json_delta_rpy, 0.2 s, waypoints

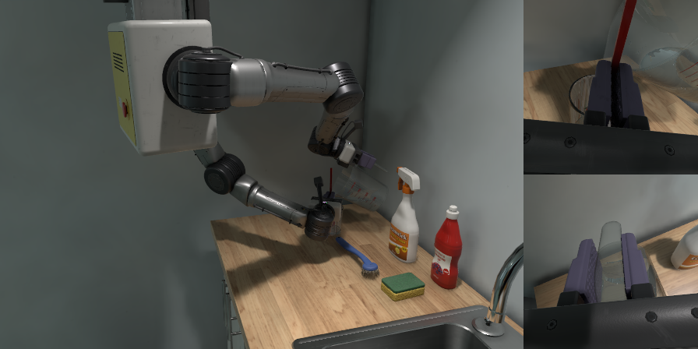R 651 13 250, 81 -42 -41, -46 -89 0, 22. L 518 31 140, 69 72 8, 72 -70 0, 5. Base. Camera -215 -1036 663, 40 86 -32, 91 -42 -2

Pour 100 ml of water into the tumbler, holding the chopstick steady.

{"right": {"position": {"x": -15.6, "y": 7.9, "z": 12.5}, "rotation": {"roll": -3.3, "pitch": -7.0, "yaw": 0.1}, "grip": 0.00}, "left": {"position": {"x": 0.0, "y": 0.3, "z": -2.4}, "rotation": {"roll": -0.3, "pitch": 0.6, "yaw": 0.0}}, "base": {"forward": -0.3, "left": 0.1, "turn_left": 0.0}}
